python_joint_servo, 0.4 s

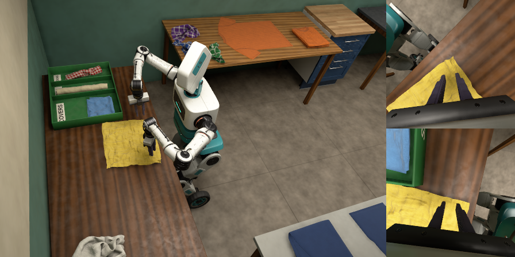R joints 111 46 -102 122 108 -86 -16, 349 -168 83, -7 0 -100, -100 1 7, 33. L joints 105 44 -96 120 106 -91 38, 355 164 83, -7 2 -100, 60 80 -3, 31. Torso joints 260. Base. Camera 690 1252 1606, -32 -59 -74, -93 34 12
right.servo_j([1.933, 0.801, -1.783, 2.126, 1.884, -1.504, -0.276])
right.gripper.move(0.033)
left.servo_j([1.839, 0.770, -1.680, 2.098, 1.842, -1.584, 0.671])
left.gripper.move(0.031)
torso.move(0.260)
base.move(0.000, 0.000, 0.000)

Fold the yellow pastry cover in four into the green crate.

right.servo_j([1.950, 0.766, -1.797, 2.021, 1.882, -1.508, -0.349])
left.servo_j([1.839, 0.737, -1.669, 1.996, 1.821, -1.598, 0.326])
left.gripper.move(0.034)
